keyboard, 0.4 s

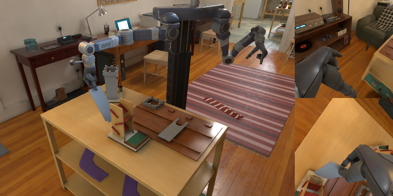R -307 595 1137, 47 80 -37, -59 60 55, 0, tips 16 38 124, 17 51 125, 7 45 63, -11 43 56, -22 42 51. L 745 536 1458, -51 82 -26, -45 0 89, 72, tips 15 13 123, 15 -105 124, 6 -44 74, -10 -40 66, -21 -39 60. Base. Camera 839, 0 50 87, 100 0 0

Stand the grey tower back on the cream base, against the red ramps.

R> d11 f17 s11
